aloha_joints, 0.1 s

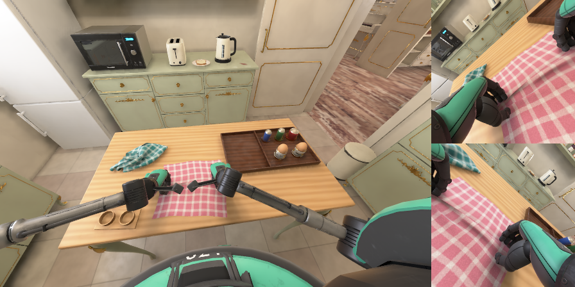R joints 14 31 -54 119 -3 -78 58, 376 -56 14, 2 0 -100, 100 5 2, 28, tips 15 28 123, 21 70 126, 4 71 125, -13 72 122, -27 74 110. L joints 43 59 -83 125 11 -65 80, 375 147 14, 2 -1 -100, -100 5 -2, 19, tips 15 -32 123, 21 -65 124, 4 -67 125, -12 -62 121, -27 -65 109. Torso joints 368. Base. Head -8 46. Camera 88 -11 565, 67 -10 -74, -14 -99 0
[0.757, 1.023, -1.453, 2.175, 0.191, -1.129, 1.393, 0.20, 0.015, -0.032, 0.123, 0.021, -0.065, 0.124, 0.004, -0.067, 0.125, -0.012, -0.062, 0.121, -0.027, -0.065, 0.109, 0.252, 0.549, -0.939, 2.074, -0.046, -1.361, 1.014, 0.29, 0.015, 0.028, 0.123, 0.021, 0.070, 0.126, 0.004, 0.071, 0.125, -0.013, 0.072, 0.122, -0.027, 0.074, 0.110, 0.368, 0.000, 0.000, 0.000, -0.140, 0.804]

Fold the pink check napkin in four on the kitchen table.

[0.755, 1.022, -1.452, 2.177, 0.186, -1.131, 1.395, 0.19, 0.016, -0.033, 0.123, 0.021, -0.065, 0.124, 0.004, -0.067, 0.124, -0.012, -0.062, 0.121, -0.027, -0.066, 0.109, 0.252, 0.549, -0.940, 2.072, -0.046, -1.361, 1.014, 0.41, 0.015, 0.018, 0.124, 0.021, 0.073, 0.126, 0.003, 0.073, 0.126, -0.012, 0.072, 0.122, -0.027, 0.074, 0.109, 0.368, 0.000, 0.000, 0.000, -0.140, 0.804]
